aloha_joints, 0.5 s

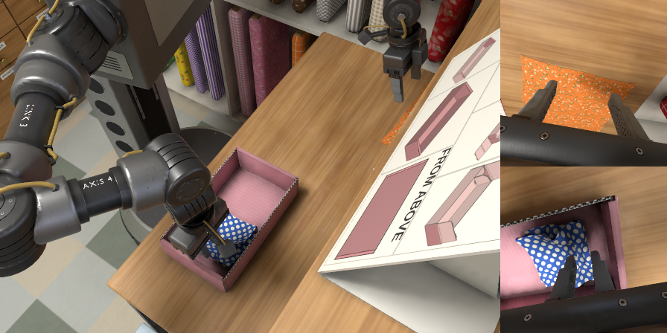R joints 112 69 -122 130 -74 -1 -18, 368 -414 56, 1 4 -100, -22 -98 -4, 22. L joints 109 7 -128 84 -50 9 -25, 635 99 81, 26 -5 -97, 25 97 1, 73. Torso joints 628. Base. Camera 647 -710 887, -27 49 -83, 92 38 -8
[1.910, 0.125, -2.238, 1.474, -0.869, 0.149, -0.443, 0.67, 1.946, 1.204, -2.126, 2.274, -1.294, -0.015, -0.321, 0.20, 0.628, 0.000, 0.000, 0.000]

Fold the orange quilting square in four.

[1.912, 0.126, -2.237, 1.474, -0.869, 0.150, -0.444, 0.67, 2.059, 1.160, -2.102, 2.351, -1.380, 0.079, -0.202, 0.23, 0.628, 0.000, 0.000, 0.000]
